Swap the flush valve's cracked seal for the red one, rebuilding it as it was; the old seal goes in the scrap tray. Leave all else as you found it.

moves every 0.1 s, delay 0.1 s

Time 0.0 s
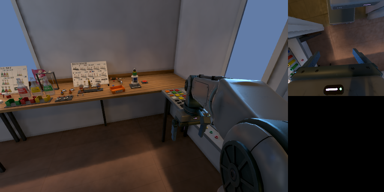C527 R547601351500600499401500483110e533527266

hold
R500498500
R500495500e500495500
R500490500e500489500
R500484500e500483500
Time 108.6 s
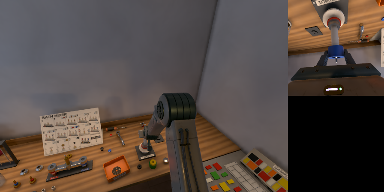C527 R503667424486568572402500481050e526555335

R500538500
R500537500
R500530500
R500521499
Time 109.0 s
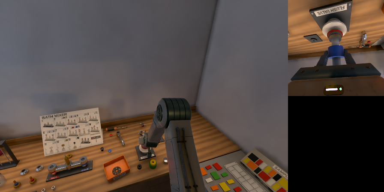C527 R503681424486568572402500481050e526565343

R500512499
R500506500
R500503500
hold
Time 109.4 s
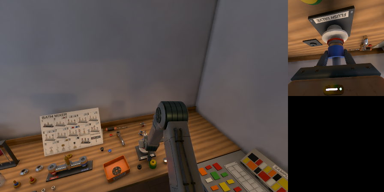C527 R503685424486568572402500481050e525567345

hold
hold
R500501500500500500520
hold
hold
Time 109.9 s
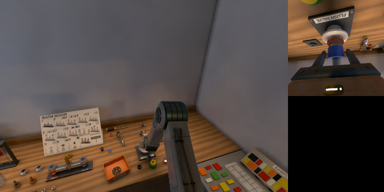C527 R503685424486568572402500481070e525567345

hold
R500499498
R502493492
R505485484498500500500
R514476477494502499500
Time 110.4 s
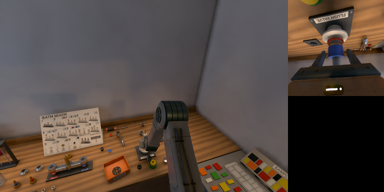C527 R504683422486568572402500481070e526563342

R524471476491504498503
R534474485487506498500
R541481497484507498500
R545488507483508499500
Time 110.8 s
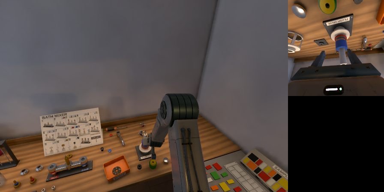C527 R515671414493579561401500488073e529551331

R546493513483509499500
R546498517482509499500
R545501519482508500500
R545505520483508500500
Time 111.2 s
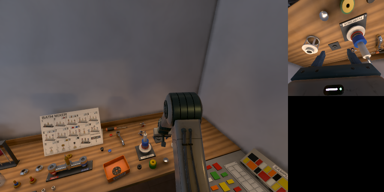C527 R535668420500592539400500501073e531555335

R545508520483508501500
R542511520482507502500
R542513520483507502500
R540516521486507502500
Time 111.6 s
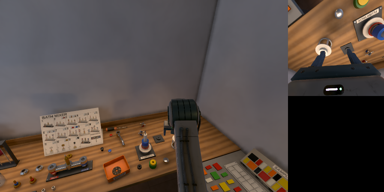C527 R556672430501599511401500514073e538572349

R536519520489506501500
R525519515494503501500
R513517509498501501500
R504511503500501500500
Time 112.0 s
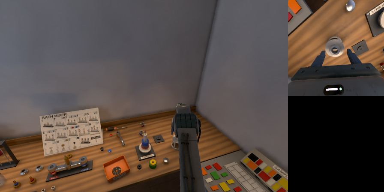C527 R567679436500600499402500519073e546592357

R501507501
R500504501
hold
hold
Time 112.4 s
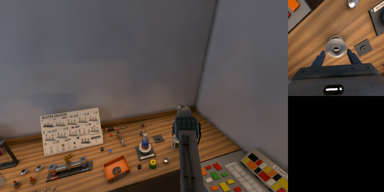C527 R567682437500600499402500520073e546593358

hold
R500507500501500500493
R500513500
R500514500
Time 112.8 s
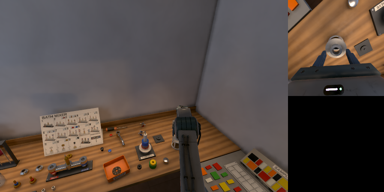C527 R567684437500600500402500520066e546594358

R500511500
R500508500
R500505500
R500503500
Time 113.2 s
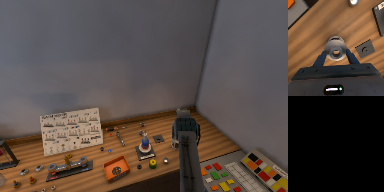C527 R567688437500600500402500520066e546596358

hold
R500501500500500500467
hold
hold
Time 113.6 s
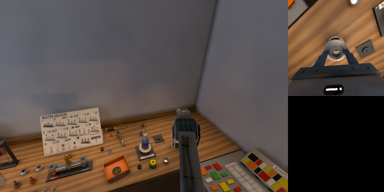C527 R567688437500600500402500520042e546596359

hold
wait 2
R499490499499499500500
R496478499499497500500
R488465498500489500500
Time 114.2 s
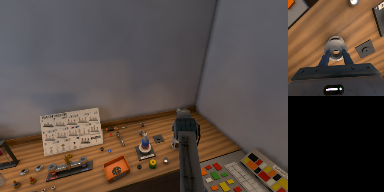C527 R567685437500600500402500519042e546593358

R480459495500479500500
R474456494500466500500
R471459494500455500500
R471463494500450500500
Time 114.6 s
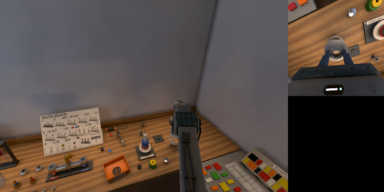C527 R558667435500600500402500480042e542580353

R470466493500449500500
R470467493500448500500
R469467493500447500500
R468469493500447500500
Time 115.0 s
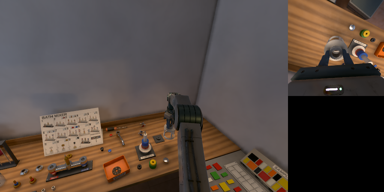C527 R543650432500600500453500412042e540570347

R467470493500448500500
R467471492500448500500
R467472492500448500500
R466474492501448500500
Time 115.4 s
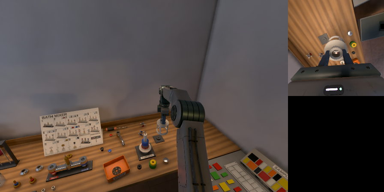C527 R529637428500600500529500404042e538564343

R464475493501447500500
R463478492500447500500
R462482492500448500500
R464492492500452500500
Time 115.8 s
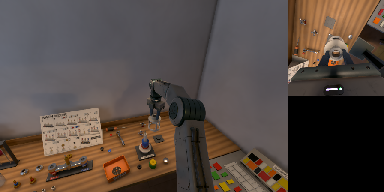C527 R513627425500600500588500453042e535561340

R468503493500456500500
R478520496500461500500
R489534498500466500500
R497542499500473500500
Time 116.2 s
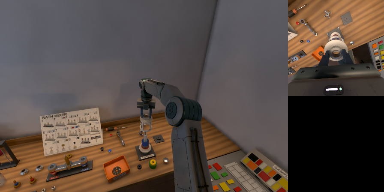C527 R503632423500600500600500505042e535563342

R500544500500480501500
R500544500500489501500
R501543500500496500500
R500534500
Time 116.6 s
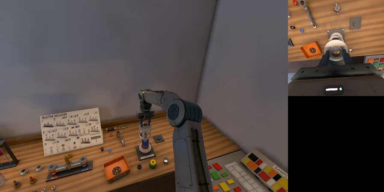C527 R503652423500600500595500530042e536568346

R500524500e505509506
R500514500e506507504
R501508500
R500503500
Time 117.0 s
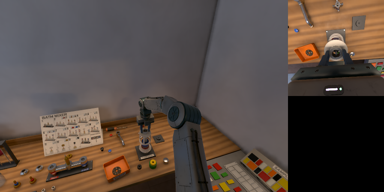C527 R503660423500600500595500530042e538572348

hold
hold
hold
R501505500
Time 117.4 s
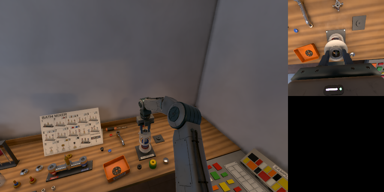C527 R503660423500600500595500530042e538572348

R501509499
R501512499
R500515500
R500520501
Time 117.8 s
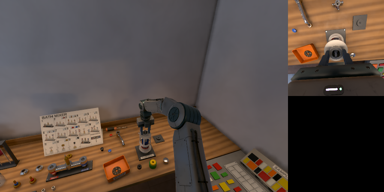C527 R503664423500600500595500530042e538573349

R500524500
R500522500
R500517500
R499510500
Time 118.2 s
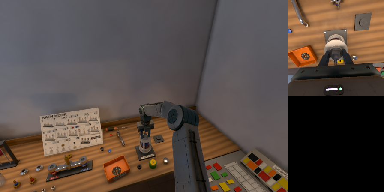C527 R503673423500600500595500530042e538577352

R500506499
R500503499
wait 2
R500503499500506500500
R500503499500513500500
